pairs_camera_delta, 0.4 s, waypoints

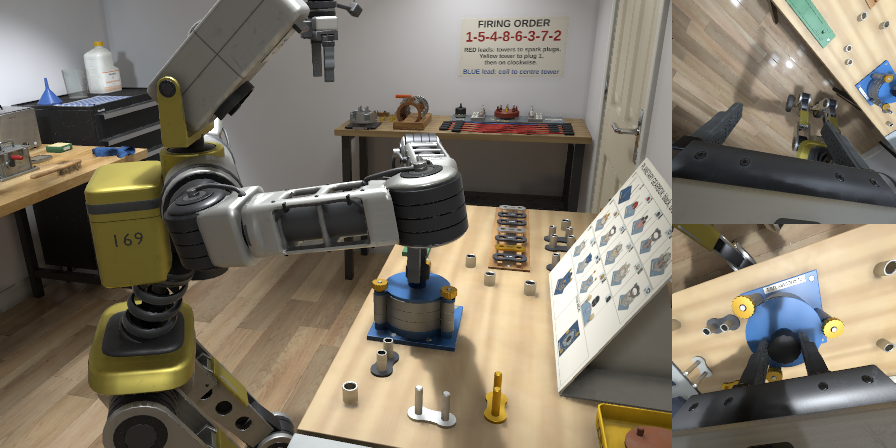R 142 80 1018, 3 94 35, 34 -34 88, 41. L -29 -337 1307, 3 94 35, 24 33 -91, 110. Base. Camera 1366, -3 -94 -35

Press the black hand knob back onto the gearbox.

R: position x=+1 y=-3 z=-1 rotation rx=-0.2 ry=+0.2 rz=-0.4 grip=+19 | L: position x=+0 y=+0 z=-1 | base forward=-1 left=+0 turn_left=+0.0
